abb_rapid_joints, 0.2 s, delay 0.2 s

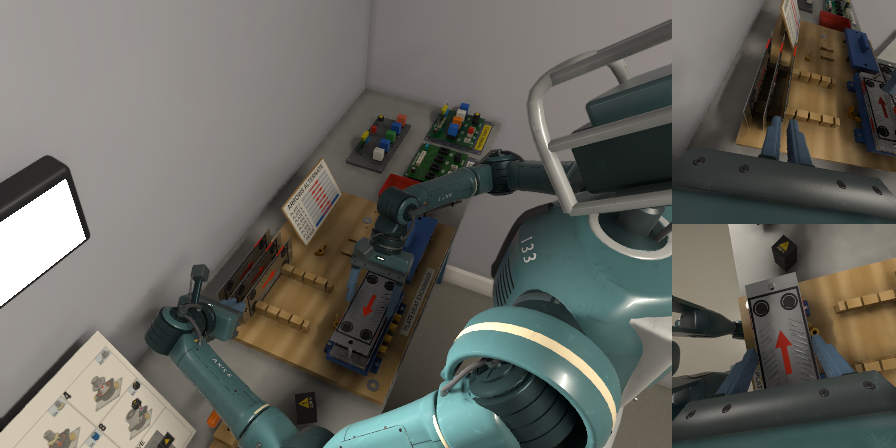R joints 52 26 -70 109 -109 76 -28, 361 30 118, -9 47 -88, 98 20 1, 76. L joints 39 29 -21 67 -96 83 -72, 567 201 118, 15 -75 -64, -98 -20 0, 10. Torso joints 505. Base. Camera 69 565 946, 41 -57 -71, -80 -60 2
T_ROB_R: MoveAbsJ [52.3,25.9,-69.7,109.2,-108.5,76.1,-28.0], vmax, fine, tool0;
T_ROB_R: g_MoveTo 76.1;
T_ROB_L: MoveAbsJ [39.1,29.5,-20.8,67.5,-96.4,83.0,-71.6], vmax, fine, tool0;
T_ROB_L: g_MoveTo 10.1;
Set_torso [504.9];
Set_base [0.0,0.0,0.0];

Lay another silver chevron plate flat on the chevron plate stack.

T_ROB_R: MoveAbsJ [51.0,25.5,-71.2,107.4,-110.3,74.8,-29.1], vmax, fine, tool0;
T_ROB_R: g_MoveTo 66.4;
T_ROB_L: MoveAbsJ [39.2,24.7,-23.8,63.5,-98.9,78.3,-73.1], vmax, fine, tool0;
Set_base [-0.1,0.1,0.0];
